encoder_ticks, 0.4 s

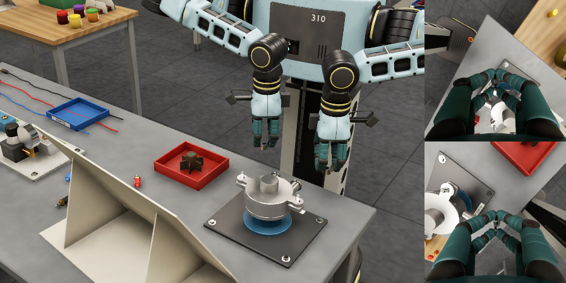R joints 111 15 -107 106 -73 74 57, 374 14 140, -1 0 -100, -87 -48 0, 0, tips 18 -4 130, 19 9 130, -19 7 130, -19 -6 130. L joints 117 51 -117 122 -79 77 93, 396 175 138, 0 0 -100, 89 45 0, 0, tips 19 7 130, 19 -6 131, -19 -7 130, -19 7 130. Torso joints 679. Base. Camera 1302 406 756, -74 -42 -52, -49 87 -1
3311,2215,831,3257,1220,2888,2697,0,18,-4,130,19,9,130,-19,7,130,-19,-6,130,3379,2630,717,3439,1151,2923,3102,0,19,7,130,19,-6,131,-19,-7,130,-19,7,130,679,0,0,2048

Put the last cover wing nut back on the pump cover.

3235,2179,883,3011,1192,2986,1924,0,18,23,111,19,-31,98,-19,-31,98,-19,30,99,3347,2466,732,3160,1226,2927,3540,0,19,-20,111,19,32,97,-19,32,98,-19,-32,98,679,0,0,2048
